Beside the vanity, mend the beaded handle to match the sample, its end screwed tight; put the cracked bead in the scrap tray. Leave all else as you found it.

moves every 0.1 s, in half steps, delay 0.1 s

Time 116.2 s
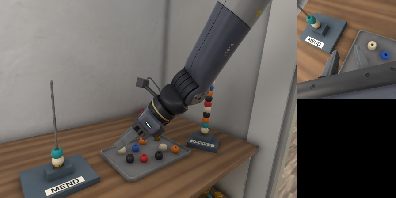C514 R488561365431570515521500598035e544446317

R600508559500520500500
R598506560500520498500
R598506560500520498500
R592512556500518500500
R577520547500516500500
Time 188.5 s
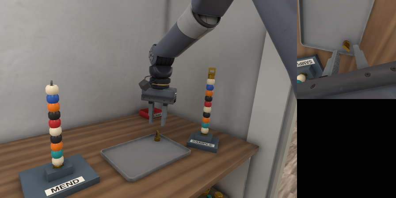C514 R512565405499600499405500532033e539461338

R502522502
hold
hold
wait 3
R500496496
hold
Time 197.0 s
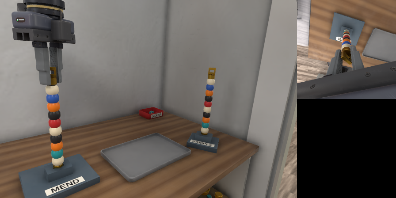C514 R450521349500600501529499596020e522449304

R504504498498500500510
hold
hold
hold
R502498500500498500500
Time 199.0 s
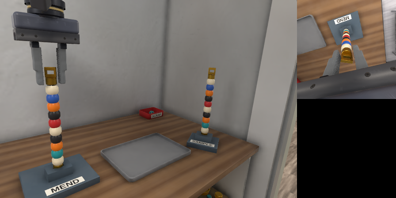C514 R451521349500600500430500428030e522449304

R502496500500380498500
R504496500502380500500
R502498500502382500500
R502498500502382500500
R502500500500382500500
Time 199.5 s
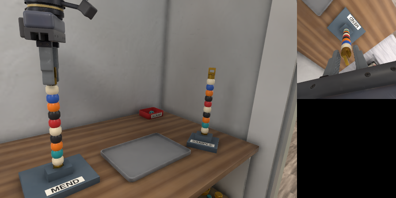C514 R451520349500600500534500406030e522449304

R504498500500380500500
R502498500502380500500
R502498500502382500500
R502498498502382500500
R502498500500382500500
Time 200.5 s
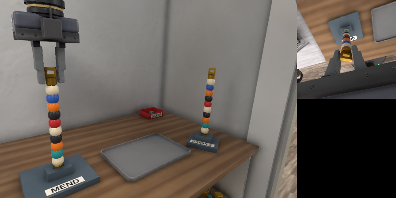C514 R451520349500600500575500567022e522449304

hold
R502498500500504500500
R502498500500526500500
R502500500500552500500
R502500500500582500500
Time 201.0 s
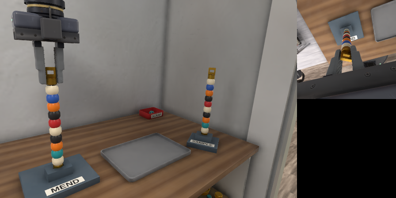C514 R451520349500600500581500558021e522449304

R502500500498606500500
R502500500498614500500
R502500500498618502500
R504500500498618502500
R504500500498618502500
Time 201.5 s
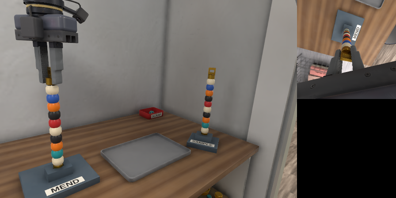C514 R450520349500600500593500463021e522449304

R504500500498620502500
R504500500498620502500
R504500500498620502500
R506500498498618502500
R506500498498618502500
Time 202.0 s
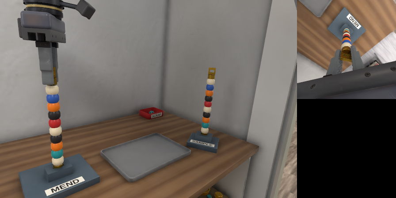C514 R450520349500600500508500400021e521449304

R506500498498618500500
R506500498498620500500
R506500498498620502500
R506500496498618502500
R504500496498618502500
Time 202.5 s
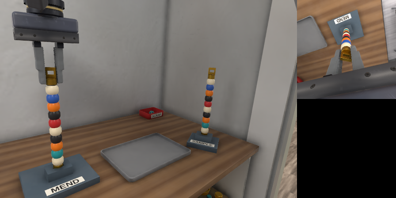C514 R450520349500600501414500448021e521449304

R504500496498618502500
R504500496498620502500
R504500496498620502500
R502500496498618502500
R502500496498618504500
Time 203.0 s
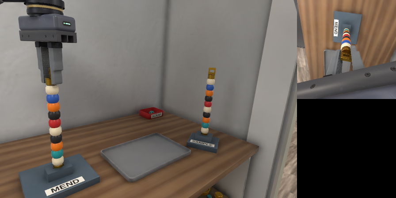C514 R451520349501600501416501554021e521449304

R502500496498616504500
R502500496498618502500
R502500496500616502500
R502500498500594502500
R500500498500568502500
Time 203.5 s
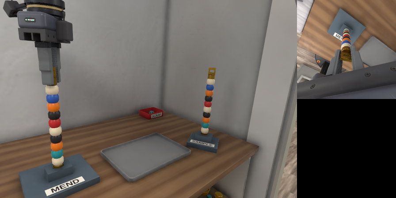C514 R451521349501600500507500600021e522449304

R500500498500538502500
hold
hold
R502500498500500502510
hold
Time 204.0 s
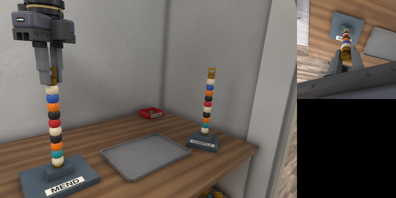C514 R451521349501600500530500595021e521449304

hold
hold
R502498500500494502500
R502498500500474500500
R502498500500450500500
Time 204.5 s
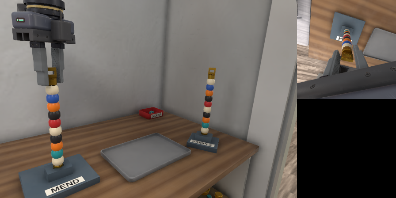C514 R451521349500600500526500597031e522449304

R502498500500418500500
R504498500500394500500
R502498500502384500500
R502498500502382500500
R502498500500380500500
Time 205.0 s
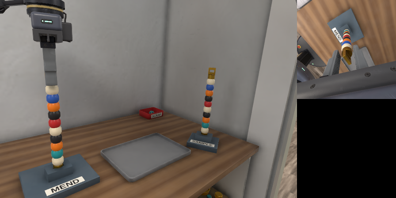C514 R450521349500600500443500582031e522449304

R504498500500380500500
R502500500500382500500
R502498500502380500500
R502498500502382500500
R504498500500382500500
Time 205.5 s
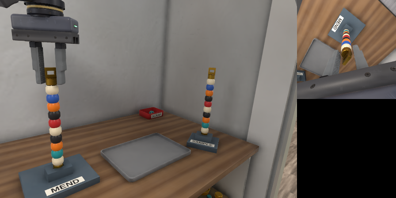C514 R450521349500600500400500496031e522449304

R504500500500380500500
R502498500502382500500
R502498500502384500500
R502498500502382500500
R502498500500382500500
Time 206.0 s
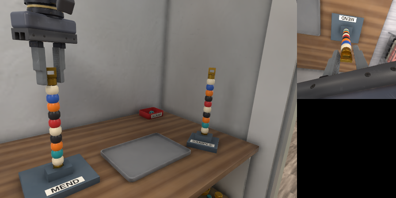C514 R450521349500600500469500405031e522449304

R502498498500382500500
R504500500502380500500
R504498500502380500500
R502498500502380500500
R502498500502380500500
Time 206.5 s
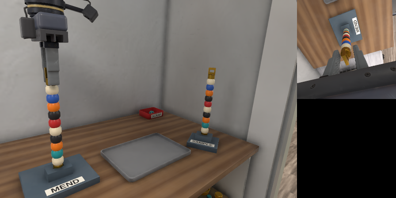C514 R451520349500600500571500430031e522449304

R502498500502382500500
R502498500500382500500
R502500500500382500500
R504500500502386500500
R504498500502408500500
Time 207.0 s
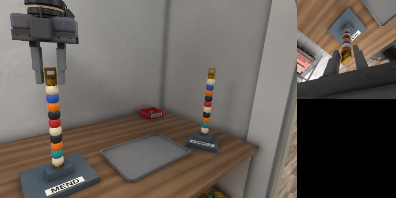C514 R450521349500600500595500532031e522449304

R502498500500434500469
R502498500500464500500
R502498500500486500500
hold
R502498500500504500500
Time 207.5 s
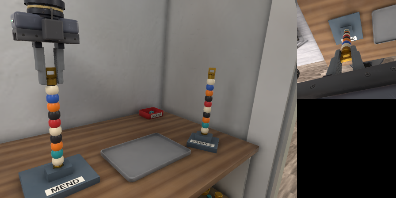C514 R451521349500600500573500568021e522449304

R502498500500526500500
R502498500500552502500
R502498500500582502500
R502498500500606500500
R502498500500616500500
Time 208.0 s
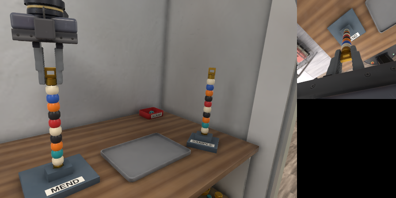C514 R451521349500600500593500537021e522449304

R504498500500618502500
R504498500500618502500
R504498500498618502500
R504498500498618502500
R504498498498618502500
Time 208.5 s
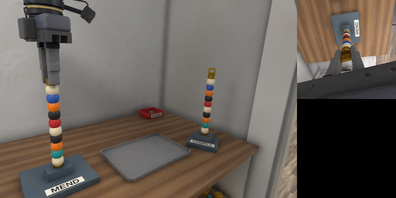C514 R450521349500600500576500435021e521449304

R504498498498618502500
R504498498498618502500
R504498498498618502500
R504498498498620502500
R504498498500620502500
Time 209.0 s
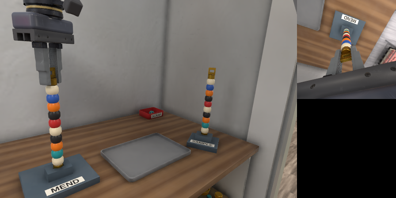C514 R450521349501600500465500406021e521449304

R504498498500620502500
R504498498498620502500
R504498498500620502500
R504498496500618502500
R504498496500620502500
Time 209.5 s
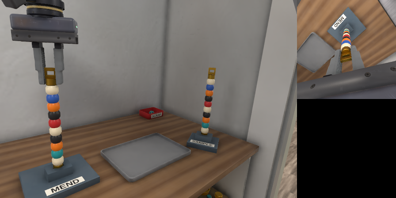C514 R450521349501600500402501479021e521449304

R504498496500620502500
R502498496500618502500
R502498496500618502500
R502498498500618502500
R502498498500618502500
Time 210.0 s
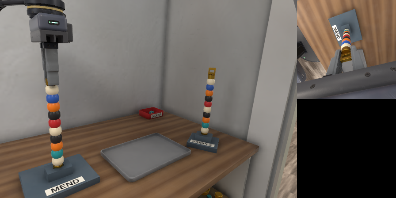C514 R451521349501600500438501578021e521449304

R502498498500614502500
R502498498500596502500
R502498498500570502500
R502498498500536502500
R502498498500512502500
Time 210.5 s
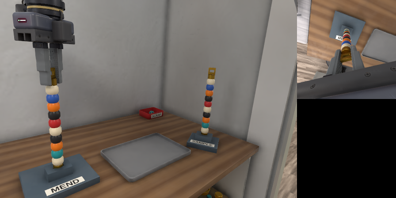C514 R451521349501600500528500596021e521449304

hold
hold
R502498498500500502510
hold
R502498500
